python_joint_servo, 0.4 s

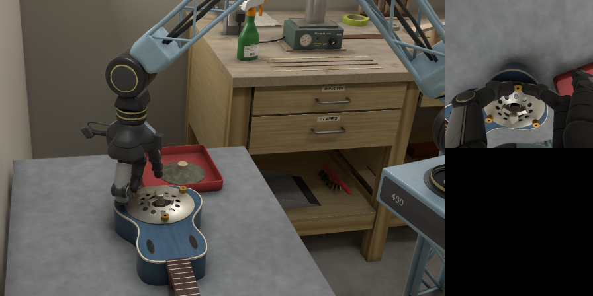R joints 21 36 -13 101 12 44 87, 644 -345 65, 1 1 -100, -60 -80 -1, 12, tips 0 -21 158, 30 108 169, 0 15 160, -30 108 169. Torso joints 507. Camera 1017 730 780, -42 -78 -46, -89 45 7
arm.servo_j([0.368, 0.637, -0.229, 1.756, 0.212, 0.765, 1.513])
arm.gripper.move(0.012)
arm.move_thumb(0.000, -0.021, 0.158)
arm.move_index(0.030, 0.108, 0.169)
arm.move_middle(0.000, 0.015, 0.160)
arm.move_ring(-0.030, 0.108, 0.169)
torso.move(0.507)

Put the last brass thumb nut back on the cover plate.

arm.servo_j([0.319, 0.644, -0.295, 1.757, 0.268, 0.774, 1.722])
arm.gripper.move(0.000)
arm.move_thumb(0.000, -0.019, 0.157)
arm.move_index(0.030, 0.109, 0.169)
arm.move_middle(0.000, 0.013, 0.159)
